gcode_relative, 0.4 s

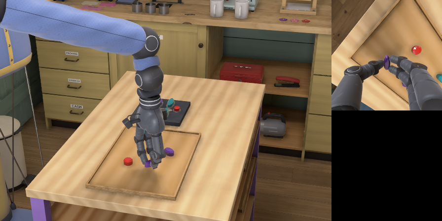R 852 -62 69, -1 1 -100, -86 51 1, 11, tips 0 -18 176, 15 16 178, -15 15 178. Base. Camera 1638 -1207 930, -48 75 -45, 84 54 -1

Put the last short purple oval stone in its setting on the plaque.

G91 G1 X-41.0 Y65.8 Z13.7 A0.0 B-0.2 C9.1 S0.0
